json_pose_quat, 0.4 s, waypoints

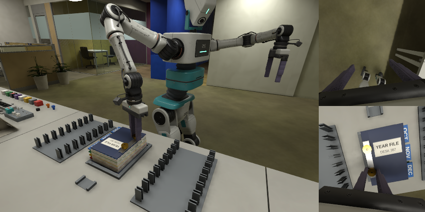R 105 -554 97, 0 0 -100, -98 19 0, 29. L 520 201 302, 0 0 -100, 49 -87 0, 128. Base. Camera 582 -1011 512, -56 74 -38, 79 61 1
{"right": {"position": [0.105, -0.554, 0.097], "rotation": [0.000, -0.638, 0.770, -0.001], "gripper": 0.029}, "left": {"position": [0.520, 0.201, 0.302], "rotation": [0.001, -0.968, -0.252, 0.000], "gripper": 0.128}, "base": [0.000, 0.000, 0.000]}

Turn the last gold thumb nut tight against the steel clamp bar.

{"right": {"position": [0.105, -0.554, 0.096], "rotation": [0.000, -0.536, 0.844, -0.001], "gripper": 0.020}, "left": {"rotation": [-0.002, -0.969, -0.247, 0.000]}, "base": [-0.001, 0.000, 0.000]}
